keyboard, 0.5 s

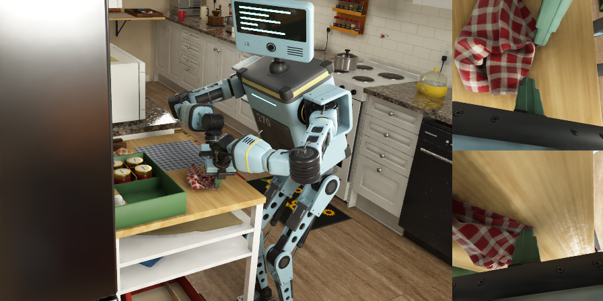R 4 832 1731, 8 91 -40, 98 0 21, 0. L 16 832 1649, -8 91 40, 98 0 20, 0. Base. Camera 848, 2 39 92, 100 -6 0

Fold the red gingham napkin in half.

R> a1 f1 w9 L> d12 f2 s5
